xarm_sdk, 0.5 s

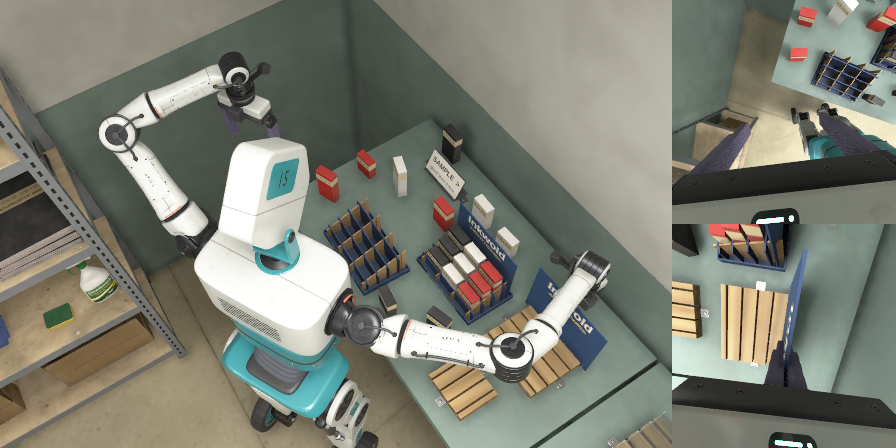R 414 -608 129, -3 1 -100, 89 -46 -3, 3. L 347 270 412, 0 0 -100, 0 -100 0, 128. Base. Camera -415 -572 1716, 42 34 -84, 52 -85 -8
right.set_servo_cartesian([413.9, -607.7, 129.2, -178.3, 0.2, 62.6])
right.set_gripper_position(18)
left.set_servo_cartesian([346.8, 269.7, 411.7, 180.0, 0.0, 0.0])
left.set_gripper_position(850)
base.move(0.0, 0.0, 0.0)

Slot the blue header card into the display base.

right.set_servo_cartesian([416.8, -607.3, 186.9, -178.3, 0.2, 62.5])
right.set_gripper_position(0)
left.set_servo_cartesian([346.9, 269.6, 411.8, 180.0, 0.0, 0.0])
